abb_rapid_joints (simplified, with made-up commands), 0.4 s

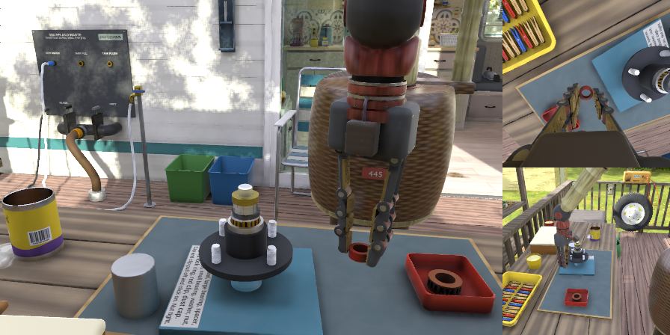R joints 2 30 30 81 0 38 14, 657 -21 136, 1 0 -100, -28 -96 0, 28. Torso joints 266. Camera 1137 -26 400, -90 -27 -34, -28 96 -1
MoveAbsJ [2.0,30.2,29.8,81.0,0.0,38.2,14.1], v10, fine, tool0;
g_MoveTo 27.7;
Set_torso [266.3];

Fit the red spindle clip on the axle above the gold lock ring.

MoveAbsJ [7.3,24.3,27.1,82.9,0.0,45.3,8.8], v300, fine, tool0;
g_MoveTo 18.3;
